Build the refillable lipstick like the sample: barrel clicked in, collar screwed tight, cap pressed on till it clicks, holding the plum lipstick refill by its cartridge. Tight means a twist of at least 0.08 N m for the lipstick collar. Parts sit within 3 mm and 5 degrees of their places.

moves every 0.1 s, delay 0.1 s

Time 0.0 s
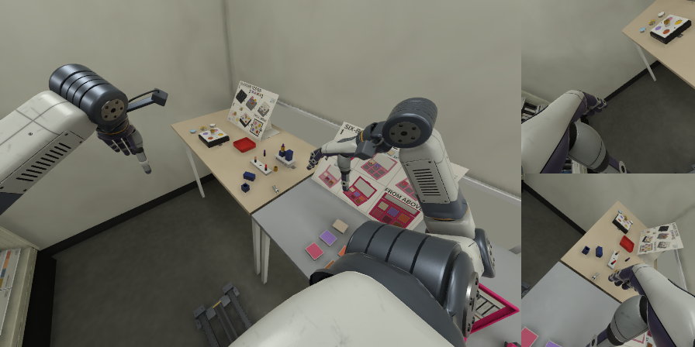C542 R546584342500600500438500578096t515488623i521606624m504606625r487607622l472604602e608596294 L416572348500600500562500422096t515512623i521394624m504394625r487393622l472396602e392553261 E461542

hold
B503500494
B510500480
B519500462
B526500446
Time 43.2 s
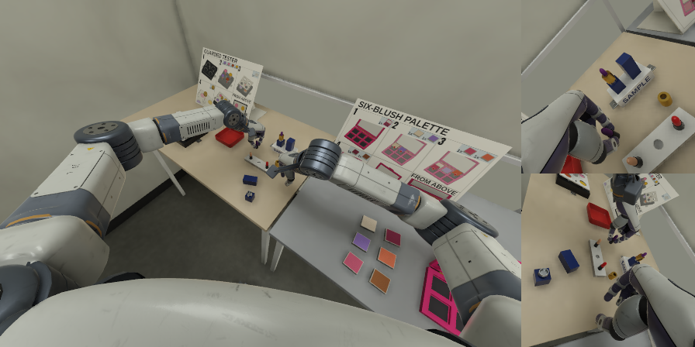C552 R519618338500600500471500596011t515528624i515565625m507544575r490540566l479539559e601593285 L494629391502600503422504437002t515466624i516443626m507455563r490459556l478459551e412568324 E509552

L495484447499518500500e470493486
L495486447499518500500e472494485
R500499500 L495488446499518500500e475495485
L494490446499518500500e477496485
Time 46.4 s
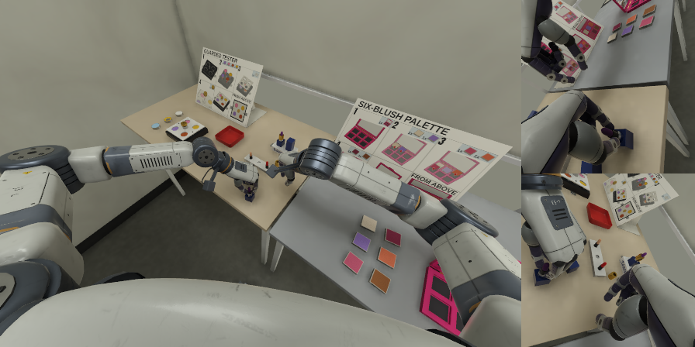C552 R519618338500600500471500596011t515528624i515565625m507544575r490540566l479539559e601592285 L488634336507600500400507497005t515468624i516441626m507455563r490457556l478458551e387571307 E509552

Lt500503500i499496500m500500501
Lt500500501i499496499m500499503r500501502l500500503
Lt500499500m500501506r500502506l501502505
Lm500504506r500502505l501503506
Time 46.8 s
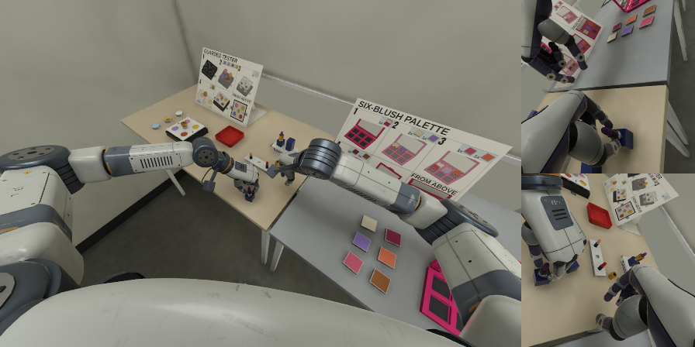C552 R519618338500600500471500596011t515528624i515565625m507544575r490540566l479539559e601592285 L488634336507600500400507497010t515471624i515437625m507454565r490458557l478458552e387571307 E509552

Lm499502506r500503504l500502503
L500493500t500503500i500498500m499500505r500502503l500500502
L500481500r500501503l500500502e498489501
L502469502m500500502l501501502e498483503
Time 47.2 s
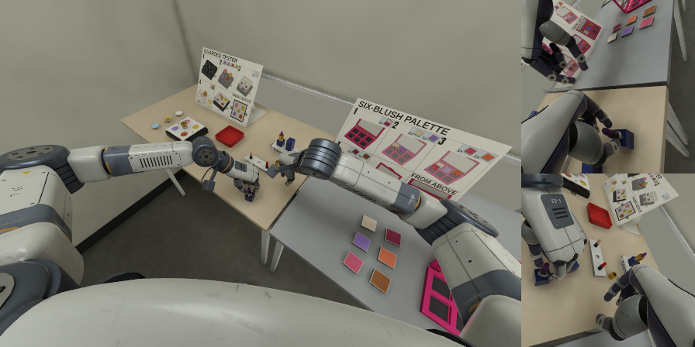C552 R519618338500600500471500596011t515528624i515565625m507544575r490540566l479539559e601592285 L488632336507600500400507497011t515471624i515434625m506457572r490461563l478460557e387570307 E509552

L504461505m500500501l501501502
L510461514500501500500m500500501r500499501
L518462527500504500500r500499501
L525469538499507501500r500499501
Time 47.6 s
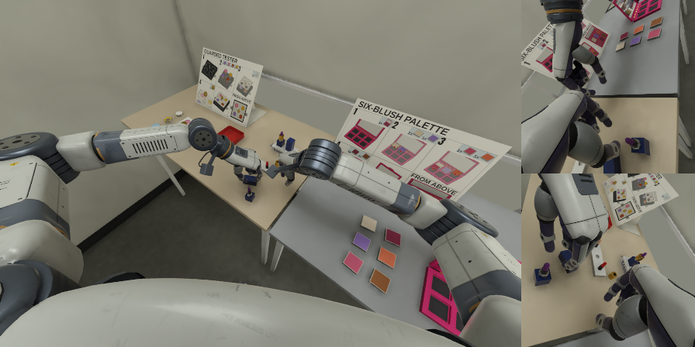C552 R519618338500600500471500596011t515528624i515565625m507544575r490540566l479539559e601592285 L490618340507600501400507498013t515473624i515433625m506457574r490460565l479461559e387564310 E509552

L530480545500510502500
L533492547500512503500r500500501
L533501547501512503500e557501529
L533507548501512503500e562503525
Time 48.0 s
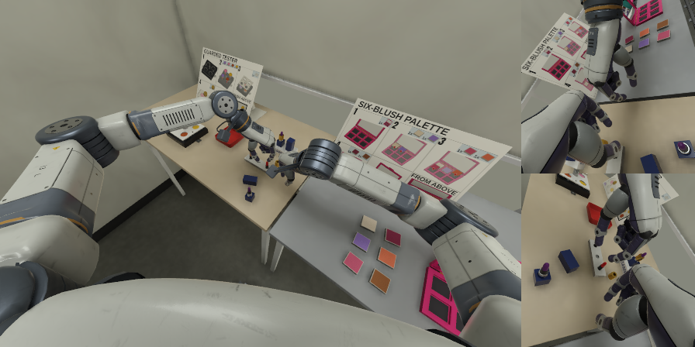C552 R519618338500600500471500596011t515528624i515565625m507544575r490540566l479539559e601592285 L502611357504600499401504512013t515473624i515433625m506457574r490460566l479461559e403563321 E509552

L532513548501512503500e568504521
L529513543501511502500e567504516
L524508535501509502500
L515503524501506501500
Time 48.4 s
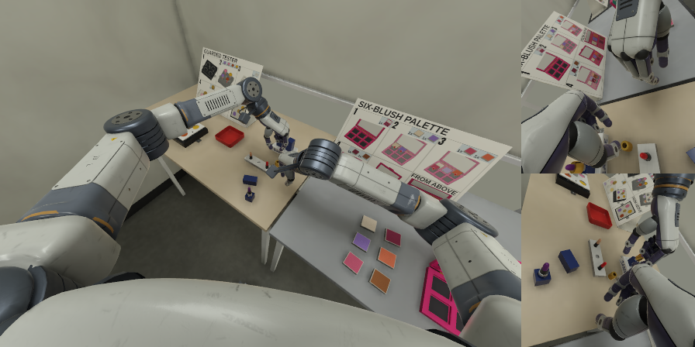C552 R519618338500600500471500596011t515528624i515565625m507544575r490540566l479539559e601592285 L514615374501600499404501527013t515473624i515433625m506457574r490460566l479461559e429564329 E509552

L507500511
hold
L499500501501500500500
hold
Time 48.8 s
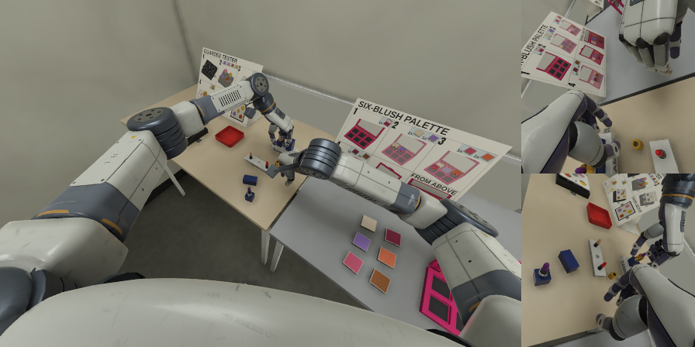C552 R519618338500600500471500596011t515528624i515565625m507544575r490540566l479539559e601592285 L517615378500600499405500531013t515473624i515433625m506457574r490460566l479461559e441564330 E509552

hold
L500500500
hold
L499499500
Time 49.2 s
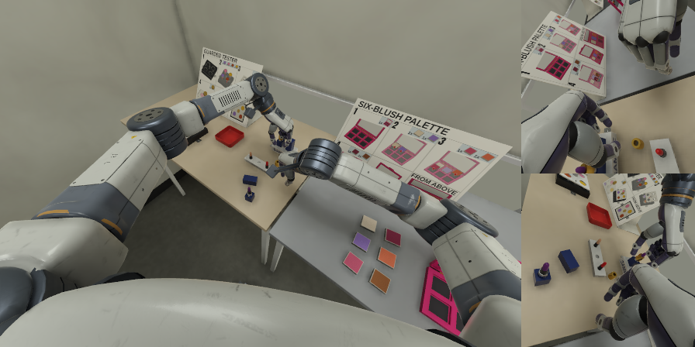C552 R519618338500600500471500596011t515528624i515565625m507544575r490540566l479539559e601592285 L517616379500600500405500531013t515473624i515433625m506457574r490460566l479461559e440564330 E509552

L499499500
hold
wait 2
Lt500501501i500499501m500500501
Lt500509502i500489502m499499511
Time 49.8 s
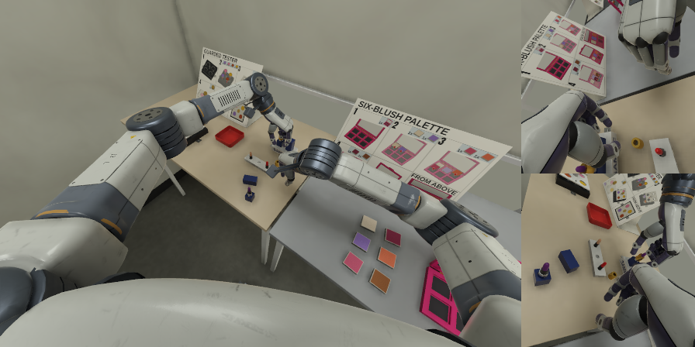C552 R519618338500600500471500596011t515528624i515565625m507544575r490540566l479539559e601592285 L517615379500600500405500531013t515473624i515433625m506457574r490460566l479461559e440564330 E509552

Lt500523502i502476502m499488533
Lt500533499i506468499m499458547
Lt500530497i505475498m500445539
Li504485497m501455517
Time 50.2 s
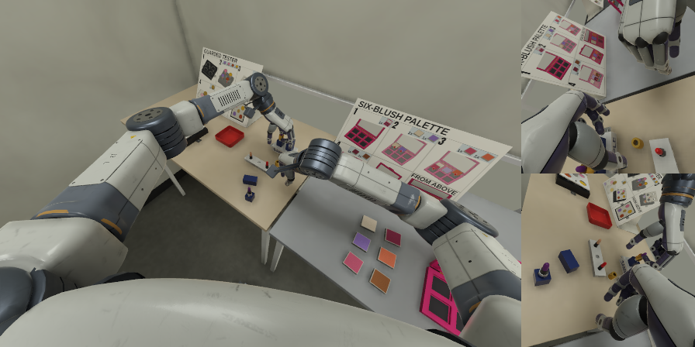C552 R519618338500600500471500596011t515528624i515565625m507544575r490540566l479539559e601592285 L517615379500600500405500531051t515494626i517409627m505445608r490460566l479461559e440564330 E509552

Li504494498m501473502
Lm501488499
hold
hold
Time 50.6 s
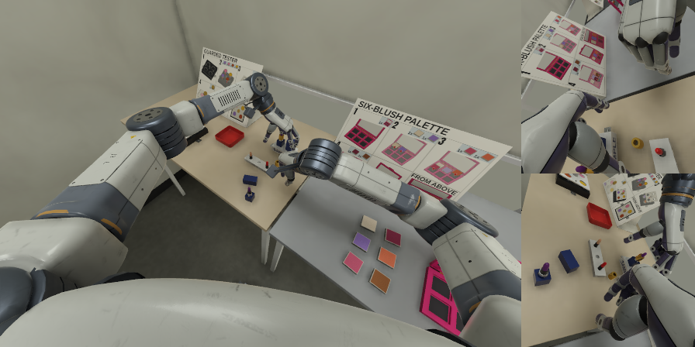C552 R519618338500600500471500596011t515528624i515565625m507544575r490540566l479539559e601592285 L517615379500600500405500531096t515512623i523398625m506395625r490460566l479461559e440564330 E509552

R497503499499504503500t500488500i500512500 L500504500t500489501i500510500m500512500
R493507498498508507500 L500508500m500512500
R490510497498511511500 L500512500t500486501m500512500
R488511496498513513500 L500514500t500488500i500508499m500512500
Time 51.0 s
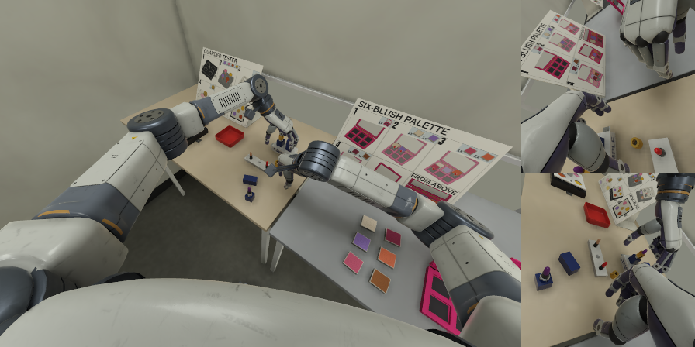C552 R517619338496600499476500597024t515520624i515574625m507544575r490540566l479539559e600594285 L517617379500600500405500531083t515503624i523407626m506404625r490460566l479461559e440565330 E509552

R488511495498514514500 L500518500t500488500i500510500m500512500
R487512494498514514500 L500521500t500488500i500511500m500512500
R488512493499514514500 L500522500t500489500i500512500m500512500
R488512493500514514500 L500520500t500490500i500510500m500507500
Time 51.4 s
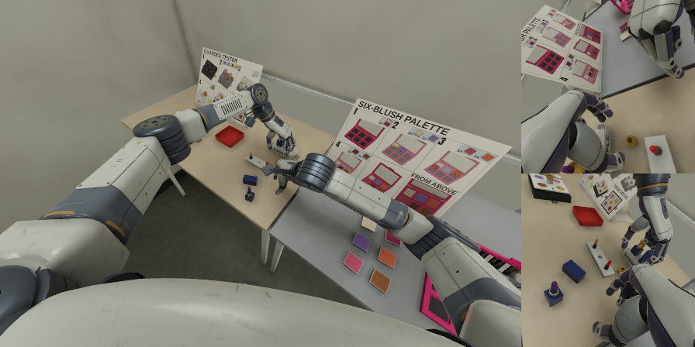C552 R511624336475597499496500600029t515516624i515577625m507544575r490540566l479539559e598602280 L517624379500600500405500531053t515487625i523419626m506419625r490460566l479461559e441568330 E509552

R488511493501514515500 L500517500t500498500i500505500m500505500
R487512493502514515500 L500515499t500498500i500503500m500503500
R487512492502514514500 L500512500m500501500
R487513492503514514500 L500508500t500494499i500504499m500503499r500500498l500500499
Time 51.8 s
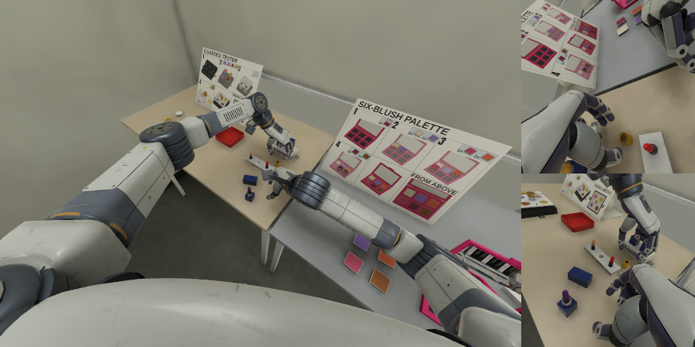C552 R505628333457590507515500599029t515516624i515577625m507544575r490540566l479539559e595611272 L517631378500600500405500531040t515482625i523427626m506426625r490460566l479461559e443572329 E509552

R487513494503514513500e488521476 Lt500498500i500502500m500502500r500499500l500499500
R486514495504514514500e486521475 L500502500t501494499i500503499m500504499r500500499l500500499
R486514497505515513500e484521474 Lt500501500i500499500m500499500r500500501l500500501e500496501
R487515497505515513500 Lt500501500m500499500
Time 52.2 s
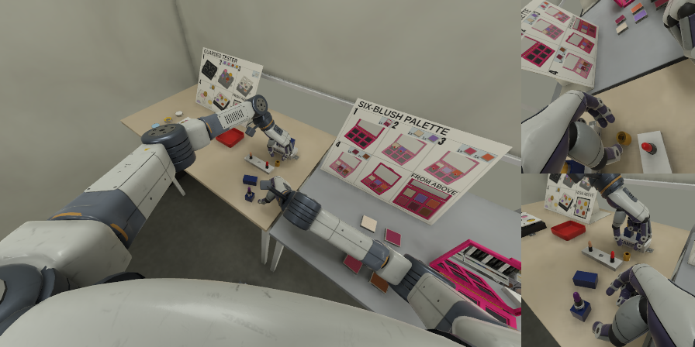C552 R500633331443580520534500594029t515516624i515577625m507544575r490540566l479539559e590620262 L517633378500600500405500531032t515477624i523430625m506429625r490460565l479461559e443573328 E509552

R487513499506513512500
R488514501505512511500
R487514504504508507500
R486516507
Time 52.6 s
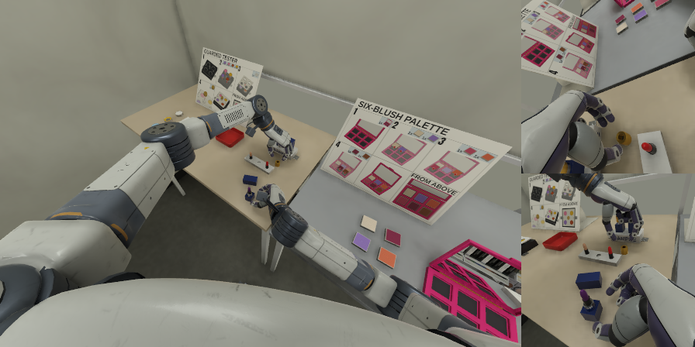C552 R495638332437568536550500587029t515516624i515577625m507544575r490540566l479539559e582627252 L517633379500600500405500531035t515479624i523428625m506428625r490460566l479461560e444572329 E509552

R485517509501501501500
R485516509
R490510506
hold
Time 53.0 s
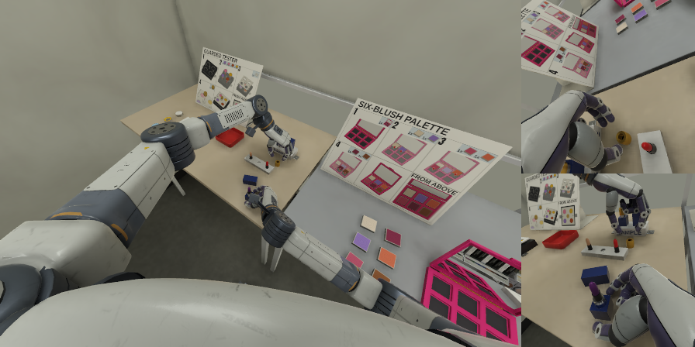C552 R489643335436567538551500586029t515516624i515577625m507544575r490540566l479539559e576630251 L517633378500600500405500531035t515479624i523428625m506428625r490460566l479461560e444572328 E509552

R500500500
hold
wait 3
R500499500
hold
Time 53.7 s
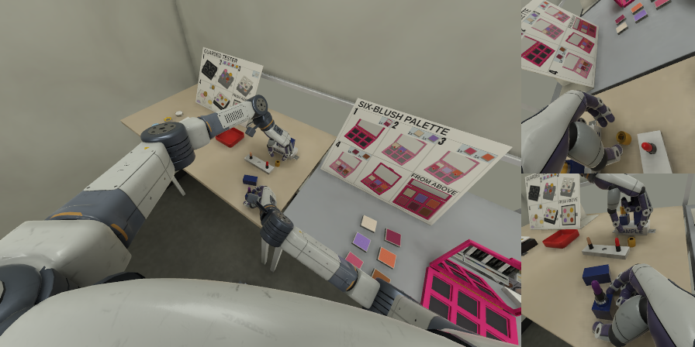C552 R488644336436567538551500586029t515516624i515577625m507544575r490540566l479539559e575630251 L517633379500600500405500531035t515479624i523428625m506428625r490460566l479461560e444572329 E509552

hold
hold
L500508500
L501515499500500501500
L501521499
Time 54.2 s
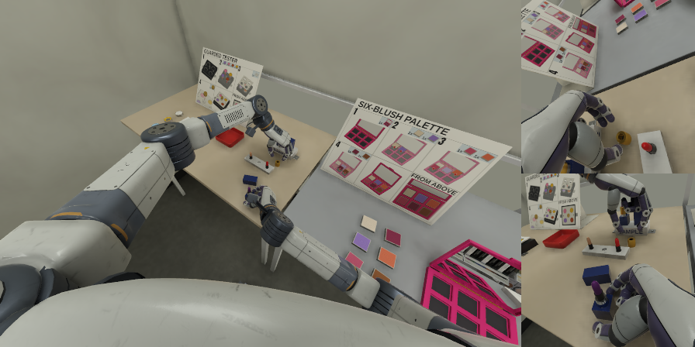C552 R488644336436567538551500586029t515516624i515577625m507544575r490540566l479539559e574630251 L517633379500600500405500531035t515479624i523428625m506428625r490460566l479461560e444573328 E509552

L501521499
R499500500 L500518500
R499499501 L500512500
L500506500
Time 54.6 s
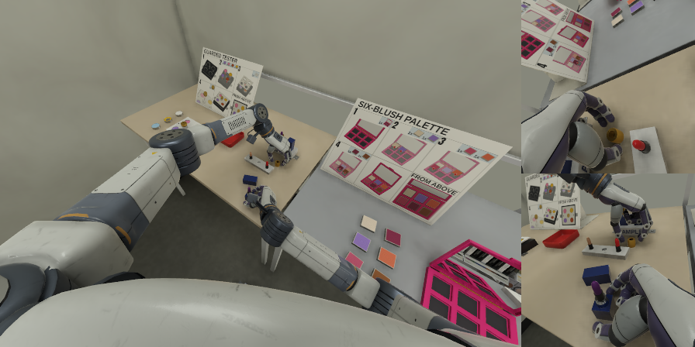C552 R488644336436567538551500586029t515516624i515577625m507544575r490540566l479539559e574630251 L517641378499600500405499531036t515479624i523428625m506428625r490460566l479461560e447576327 E509552

L500502500
hold
Rt500506500i500495500 Lt500495500i500504500m500504500
hold
Ri500495500 Lm500504500
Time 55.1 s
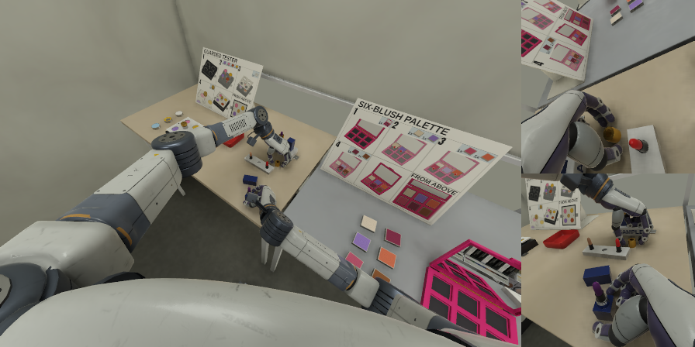C552 R488644336436567538551500586028t515517624i515576625m507544575r490540566l479539559e574630251 L517643378499600500405499531034t515478624i523429625m506429625r490460566l479461560e447577327 E509552

Rt500504500i500496500 Lt500496500i500504500m500504500
Rt500504500i500496500 Lm500504500
Ri500496500 Lt500497500i500504500m500504500
Rt500504500i500495500 Lt500496500i500504500m500504500
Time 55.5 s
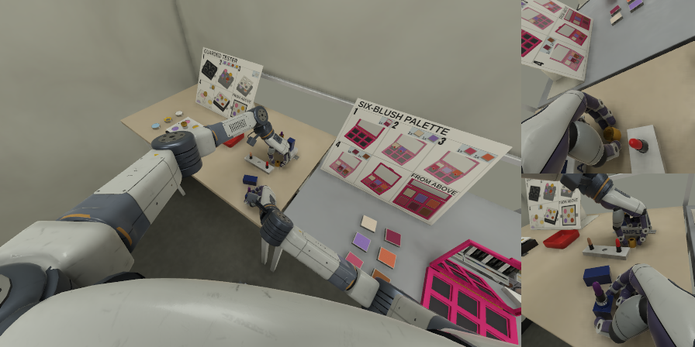C552 R488644336436567538551500586019t515524624i515570625m507544575r490540566l479539559e574630251 L517643378499600500405499531023t515472624i523434625m506434625r490460566l479461560e447577327 E509552

Rt500504500 Lt500496500i500504500m500504500
Rt500504500i500495500 Lt500496500i500504500m500505500
Rt500502499i500497499 Lt500501500i500502500m500499500
R499500500t500507498i501492498m500500498r500501498l500500499 Lt500494499m500502499r500500499l500500499
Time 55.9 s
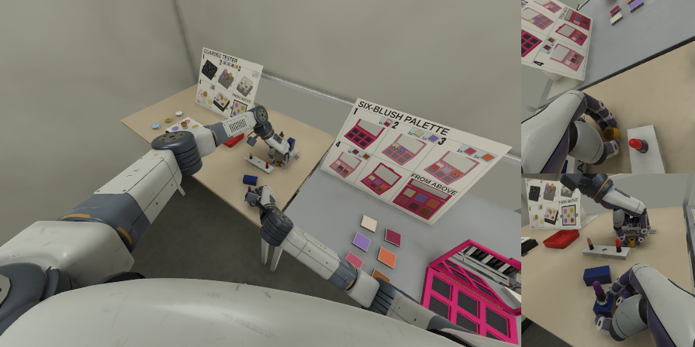C552 R488644336436567538551500586014t515526625i515567626m507544575r490540566l479539559e574630251 L517643378499600500405499531017t515470625i523438625m506438626r490460566l479461560e447577327 E509552

Rt501513496i502487496m500500497r500500497l500500497 Lt501488497i499503499m500504498r500500497l501500497
Rt501514496m500500497 Lt501486496i499504498m500506497
Rt501514496i502487496m500500497r500500497l501500497 Lt501491497m500505498r500500497
Rm500500497r500500497l501501498 Lt500490497i500506498m500506498r500500497l501500497
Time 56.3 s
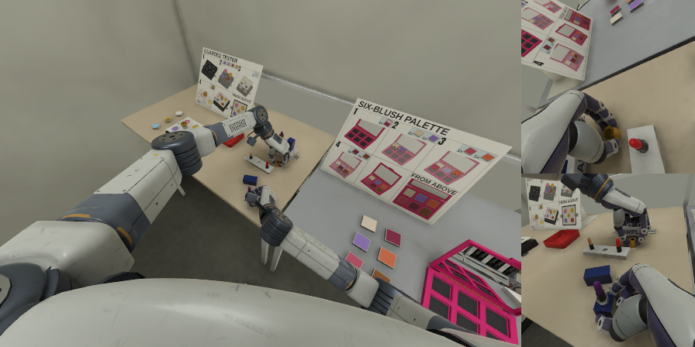C552 R488644336436567538551500586012t515527624i515565625m507544572r490540563l479539557e574630251 L517643378499600500405499531016t515468624i523438625m506437625r490460564l479461557e447577327 E509552

Rt501513497m500500497l501501498
Rm500500497r500500497l500500498 Lr500500497
Li499505499r500500497l500500498
Rm500500497r500501497l500500498
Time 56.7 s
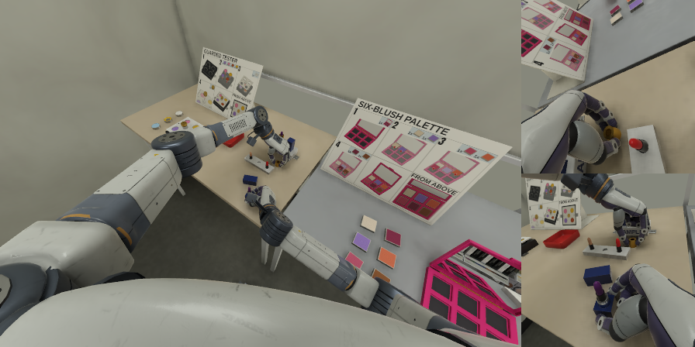C552 R488644336436567538551500586012t515527624i515565625m507544568r490540560l479540554e574630251 L517643378499600500405499531015t515468624i524439625m506438625r491460561l480461555e447577327 E509552

hold
Rm500500497 Lt501489497m500506498r499499498l500499498
Rm500500497r499501499l500501499 L501500501
Lm500507498
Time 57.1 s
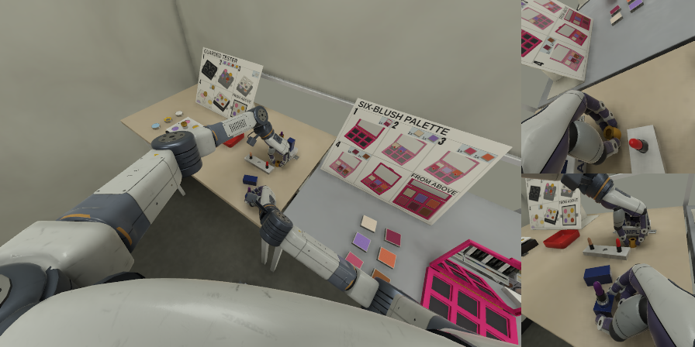C552 R488644336436567538551500586012t515527624i515565625m507544565r491541557l479540552e574630251 L517643378499600500405499531015t515468624i524439625m506438625r491460558l479461553e447577327 E509552

Lt501488497r500499499l500499499
Rm500501499r500501499l500501499 L500501500i499506498r500498499
Lm499507497
Lt500487496l500499500
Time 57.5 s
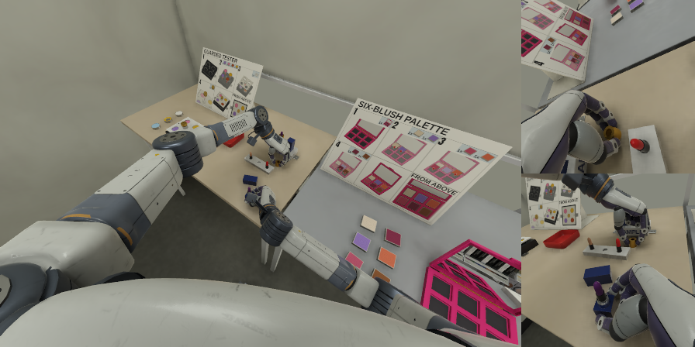C552 R488644336436567538551500586013t515527624i515565625m507545563r490542556l478541551e574630251 L517643378499600500405499531015t516469624i524439625m507438626r490458556l478459551e448577327 E509552

L500498500r500499499
L499488498500497500500t501486496
R500501500 L496475495501494500500
L491462488501491500500i499506498e455483504
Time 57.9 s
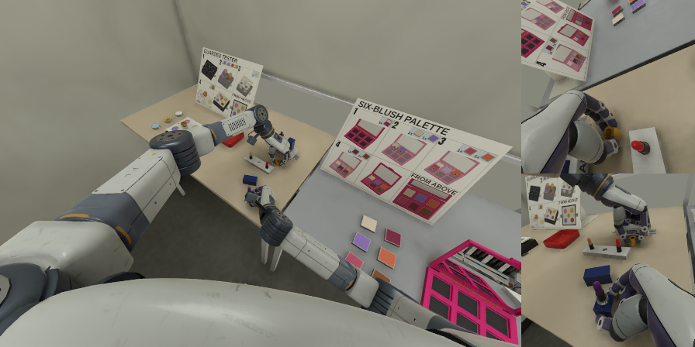C552 R488644336436567538551500586013t515527624i515565625m507545562r490542556l478542551e574630251 L517640378499600500404499529015t516468624i524439625m506439625r490457556l478458551e446577327 E509552

L486455480500488500500m500507497e445476501
L482454473499487499500e442475497
L479457469499486499500e442475492
L476463464499486499500e445478488
